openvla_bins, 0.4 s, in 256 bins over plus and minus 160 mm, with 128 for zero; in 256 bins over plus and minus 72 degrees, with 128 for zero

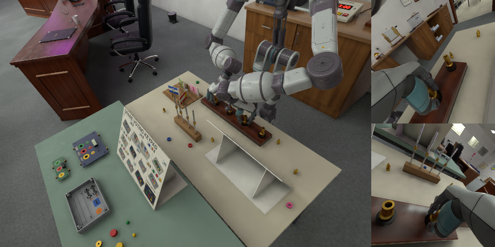R 203 -150 1412, 14 66 73, -96 27 -6, 20, tips 20 36 153, 34 75 155, 8 78 154. L 351 -18 1262, 13 67 73, -99 10 9, 20, tips 21 -35 153, 34 -76 155, 9 -76 154. Base. Camera 1017, -14 -67 -73

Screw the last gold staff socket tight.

128 129 128 121 93 90 55 127 126 128 129 131 128 128 131 129 128 128 129 121 93 91 54 128 131 128 128 126 128 128 126 128 128 128 128
